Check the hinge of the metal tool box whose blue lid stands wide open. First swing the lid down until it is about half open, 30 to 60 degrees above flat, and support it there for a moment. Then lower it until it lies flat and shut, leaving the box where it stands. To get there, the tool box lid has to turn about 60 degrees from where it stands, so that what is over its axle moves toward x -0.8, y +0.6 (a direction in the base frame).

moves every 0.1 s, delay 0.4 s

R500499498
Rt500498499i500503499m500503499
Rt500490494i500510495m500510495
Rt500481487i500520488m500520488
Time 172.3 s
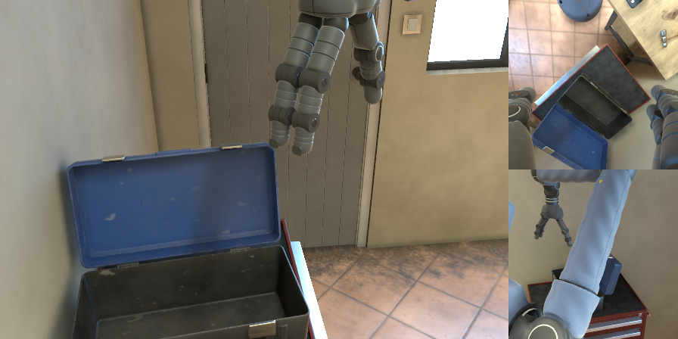C527 R525552386500600500437500423152t500408677i515590678m485590678e626451433

Rt500476482i500524484m500524484
Rt500481485i500519487m500519487
Rt500490492
Rt500497497
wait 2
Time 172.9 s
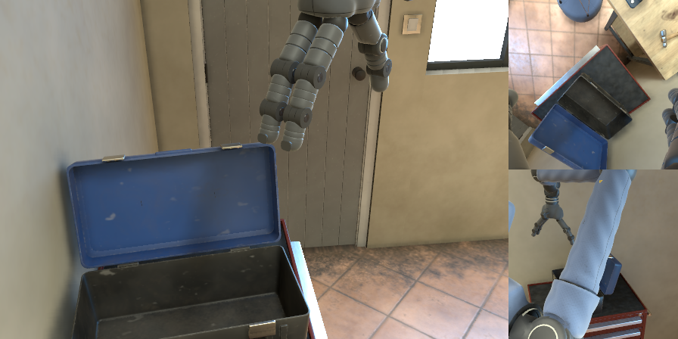C527 R525552386500600500437500423152t500387662i515612665m485612665e626451433

R502503503498501502500i500500499m500500499
R505509511495501506500
R508516520491502510500e528521559
R511520527488503512500e537528568
R512522530487504513500
R512524531487504514500
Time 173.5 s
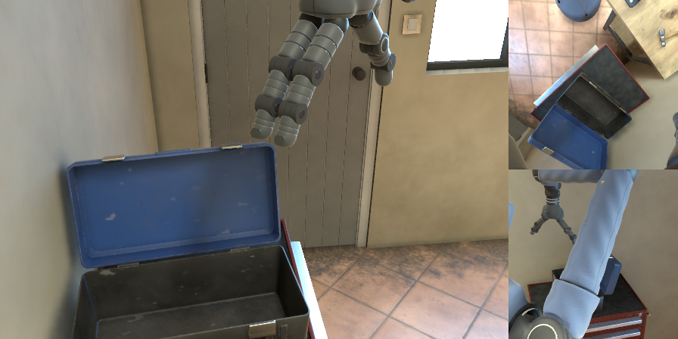C527 R525553387498600498436498423152t500381657i515618660m485618660e627451435

R511526531487504514500
R510529532487504514500e548555565
R510530535487504514500e553558560
R511533538487505515500e557564557
R511535541486506515500e560569552
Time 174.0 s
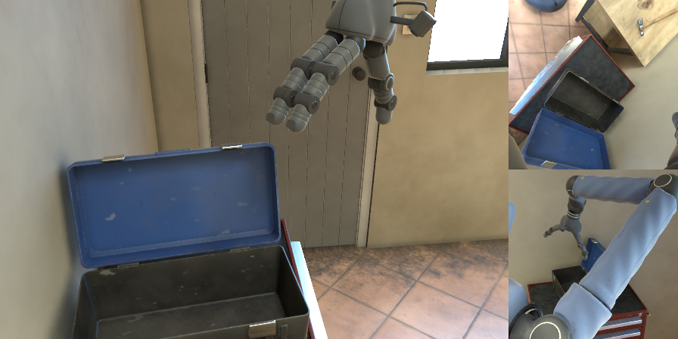C527 R529564402477595479436468430152t500381657i515617661m485617661e644467469

R511537543486506515500e562571545
R510538544487506515500e561573537
R509540543487507516500e559573529
R507540543487508515500e556570522
R506541544487508515500e553568516
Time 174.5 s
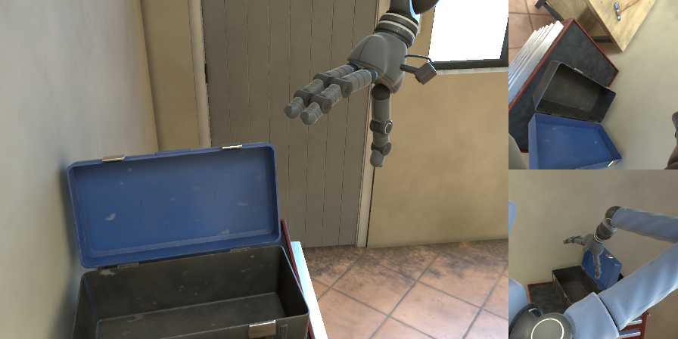C527 R533580421453579460442438447152t500381657i515617661m485617661e670496499

R505540544487509515500e547564510
R503539543488510515500
R502538540488510515500
R499537537488510514500
R497535535488511514500
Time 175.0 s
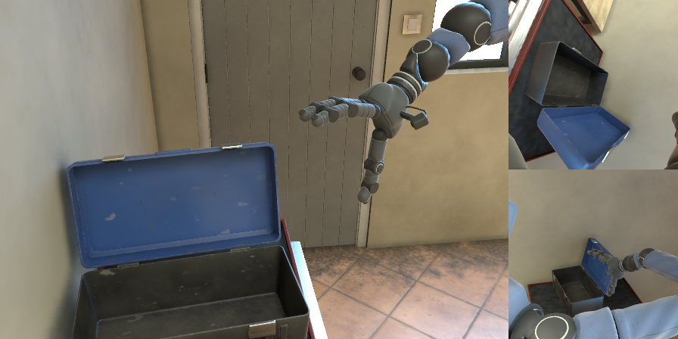C527 R535600445430553452455415471152t500381657i515617661m485617661e697530513

R493532530489512514500e508550496
R490529526489513513500e500548495
R487522518489513512500e493545494
R486516511491513510500
R486510505493511508500
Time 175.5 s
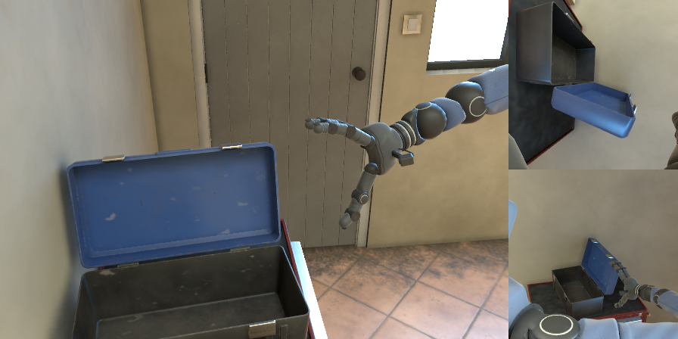C527 R533620467412522458476403500152t500381656i515617661m485617661e712563514

R487505500494509506500
R489502498496507504500
R493500497497505503500
R496498497
hold
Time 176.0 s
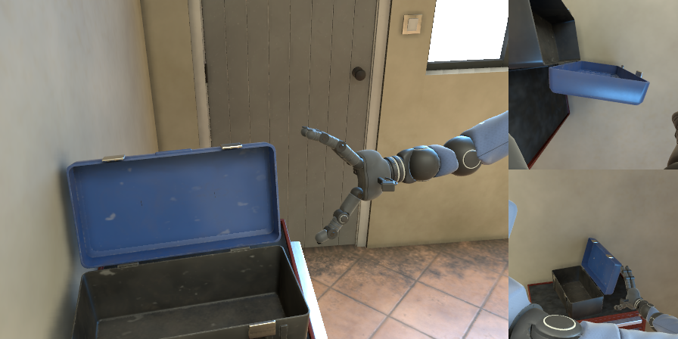C527 R526627474404504473491402518152t500381657i515617661m485617661e709577512

hold
hold
hold
hold
R500497497
hold
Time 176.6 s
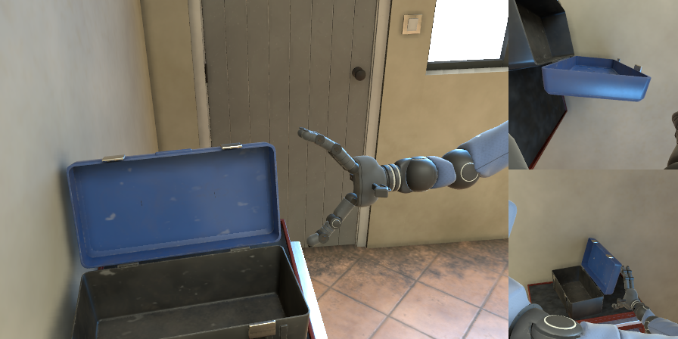C527 R523628473402500478495403522152t500381657i515617661m485617661e706583511

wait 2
R488497495
R476495491
R469495489e471503499
R471496490501500500500e472501499
R475497493
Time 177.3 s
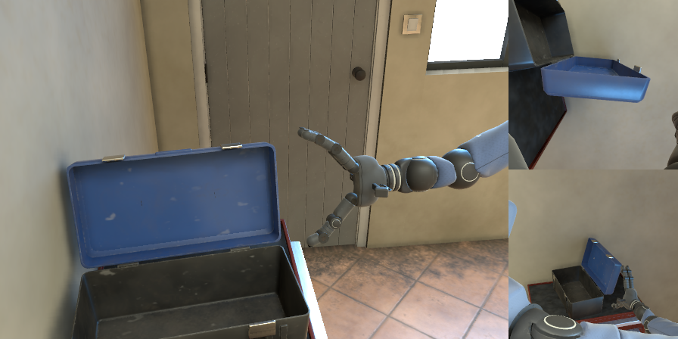C527 R523628473402500478495403522152t500381657i515617661m485617661e706583511

R479498494
R482498495
R484498495
R486498496
R489498496
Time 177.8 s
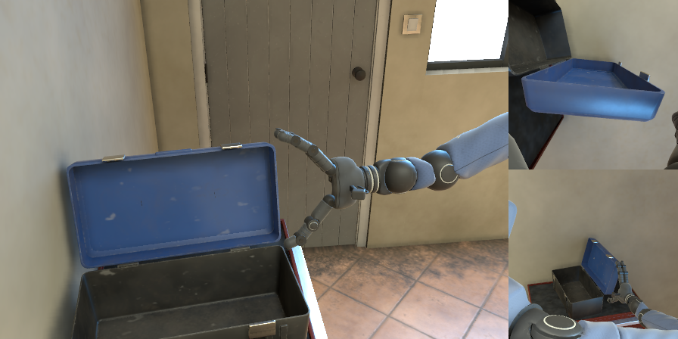C527 R510626469403500478495402521152t500381657i515617661m485617661e694584510

hold
R499499497
R500499498i500502499
hold
Rt500505505i500501500m500495503
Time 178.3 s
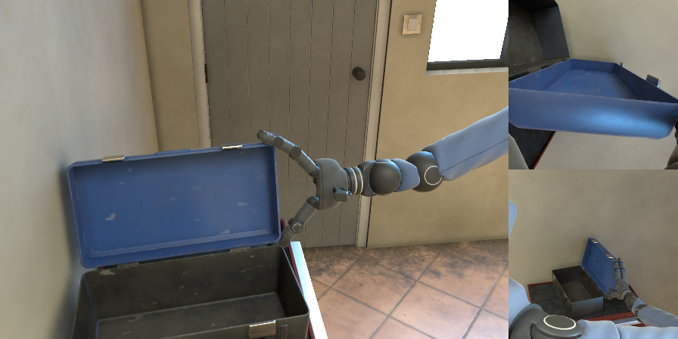C527 R502626467402500478495402521152t500381657i515617661m485617661e686586508

Rt500513511i500499501m500487509
R500499499t500513511m500487509
Rt500502501i500498501m500502499
Rt500508504i500491506m500495503
Rt500518509i500484510m500486507
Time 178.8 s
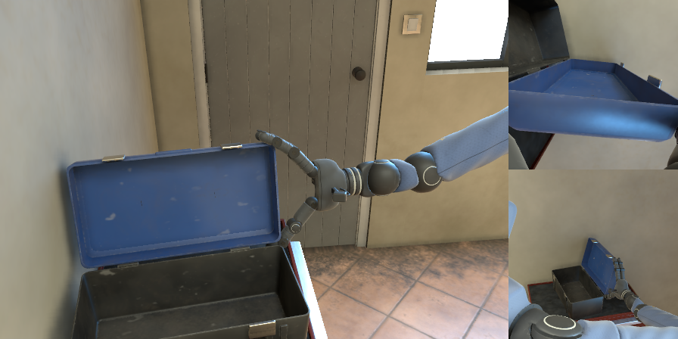C527 R501626467402500478495402522152t500382658i515620659m485616661e686586508

Rt500526512i500479512m500479510
R500498498t500525512
R500497495503500501500
R501496492507500501500e497494501
R502494487512500502500
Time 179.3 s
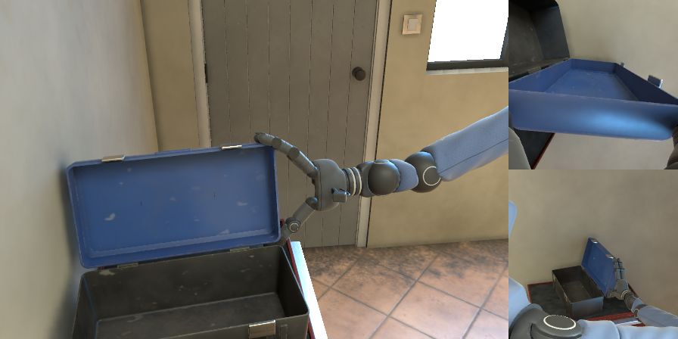C527 R502626467402500478495402521152t500388662i515617661m485611664e686586508

R502493483517500503500
R503494481519500503500
R503495480520500504500
R503496480520500504500e495493501
R504497480520500504500
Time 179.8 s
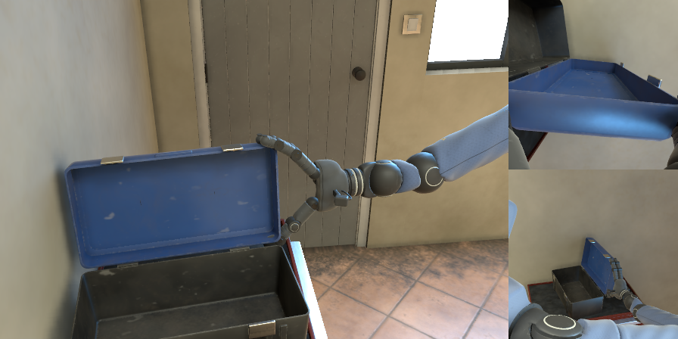C527 R502625464402500478498401510152t500388662i515616661m485611664e685584508

R504498480520499504500
R504499480520499504500
R504501480519500504500
R504502480519500504500e492498499
R503503481519500504500
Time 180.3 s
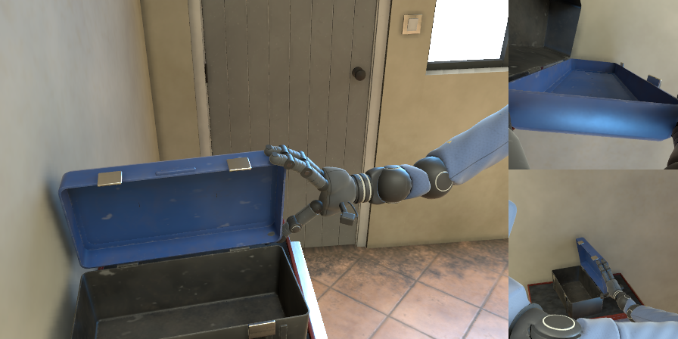C527 R504624454403500478507405471152t500388662i515616661m485611665e683581509

R503503482517500503500
R503503485515499503500
R503503487513499502500
R502502490510500502500
R501501492507500502500
